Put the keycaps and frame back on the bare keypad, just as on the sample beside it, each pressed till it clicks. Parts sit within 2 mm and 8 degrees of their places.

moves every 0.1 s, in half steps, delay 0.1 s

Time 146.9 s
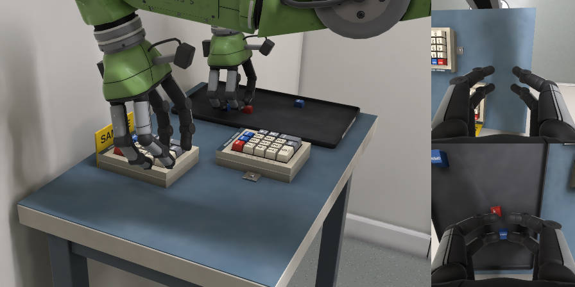C526 R509611512513599493455500411007t518487630i518510629m482513631r482487631e575543492 L481588422532595495457510410030t518523646i518477647m482477647r482523647e535529401

Rt500502498i500496498m500493496r500507496
Rt500502499
Rt500502499i500497499m500492496r500508496
Rr500508495
hold
R502494500
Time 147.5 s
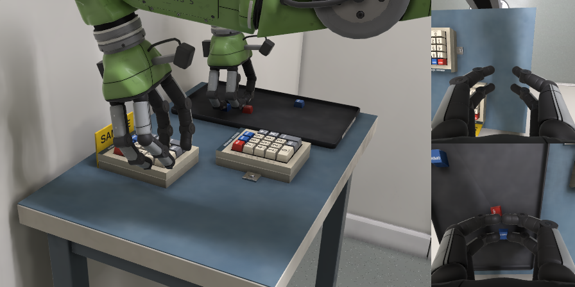C526 R509611512513599493455500411000t518490628i518506627m482513631r482487631e575543492 L481588422532595495457510410030t518523646i518477647m482477647r482523647e535529401

R502486500500498500500
R505472497500486500500
R508464490500472500500r500508496
R511464483500450500500
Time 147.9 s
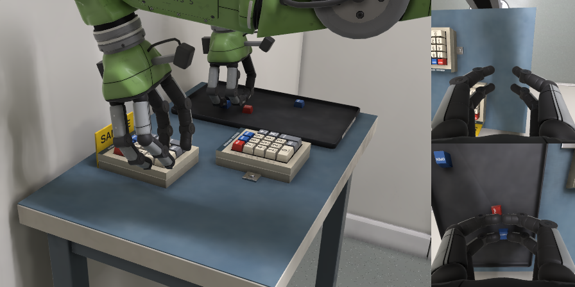C526 R510607512513599494461500408000t518490628i518505627m482513631r482487630e576543491 L481588422532595495457510410030t518523646i518477647m482477647r482523647e535529401

R511468477500430500500
R512474473500416500500
R512478471500408498500
R509484469502406498500
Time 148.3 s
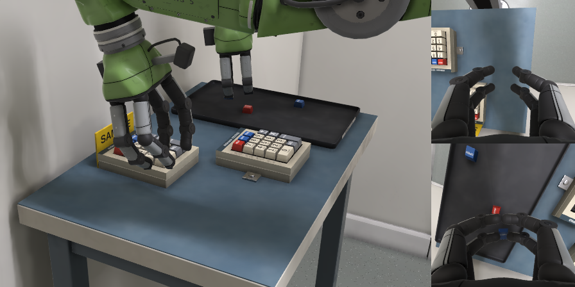C526 R512601507514599501511500401000t518490628i518505627m482513631r482487631e578544487 L481588421532595495457510410030t518523646i518477647m482477647r482523647e535529401

R507486470500406500500
R505490468500404500500
R503490467500404500500
R500492465500406500500
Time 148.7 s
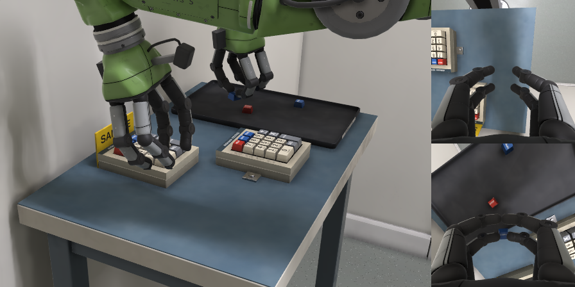C526 R513599501510599511571500430000t518490628i518505627m482513631r482487631e583545482 L481588421532595495457510410030t518523646i518477647m482477647r482523647e535529401

R500494463500406500500
R499498461500406500500
R498498457500406500500
R498498455500406500500
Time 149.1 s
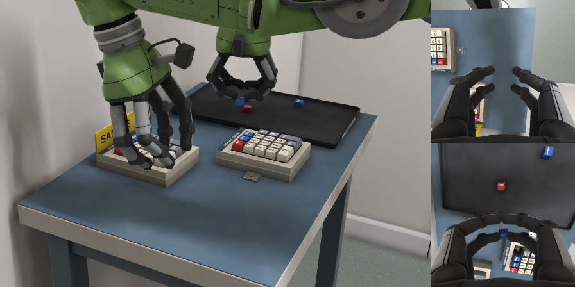C526 R512598493501599515599500490000t518490628i518505627m482513631r482487631e588546479 L481588421532595495457510410030t518523646i518477647m482477647r482523647e535529401

R499500453500404500500
R499500453500406500500
R501504451498408500500
R502506454498418500500
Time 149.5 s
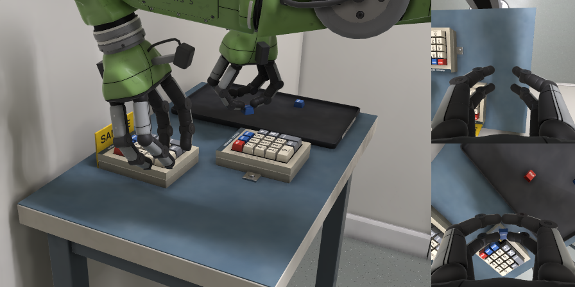C526 R511598483492599513584500555000t518490628i518505627m482513631r482487631e593547476 L481588421532595495457510410030t518523646i518477647m482477647r482523647e535529401

R503508460500430500500
R503510469500446500500
R501510479498462500500
R502508489498480500500
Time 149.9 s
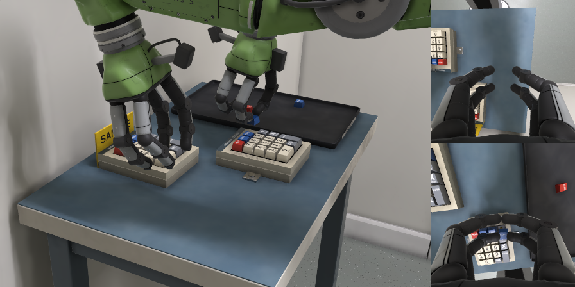C526 R511600476487599508550499586000t518490628i518505627m482513631r482487631e595547475 L481588421532595495457510410030t518523646i518477647m482477647r482523647e535529401

hold
hold
hold
R504508501
R502516502
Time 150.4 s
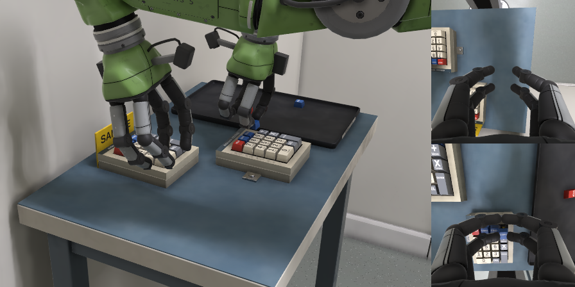C526 R510601475487599507545500589000t518490628i518505627m482513631r482487631e596547475 L481588421532595495457510410030t518523646i518477647m482477647r482523647e535529401

R502514502
hold
hold
R502498500
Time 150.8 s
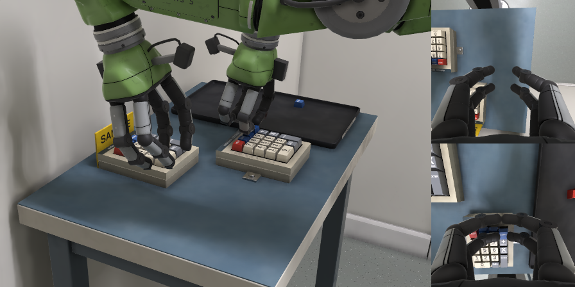C526 R511603475487599507546500589000t518490628i518505627m482513631r482487631e596548475 L481588421532595495457510410030t518523646i518477647m482477647r482523647e535529401

hold
R502500500t500497501i500503501m500495497r500504497
R500502500t500493502i500510503m500502499r500498499
Rt500490503i500514504m500506500r500494500
Rt500492502i500512503m500507501r500493501
Rm500506501r500494501
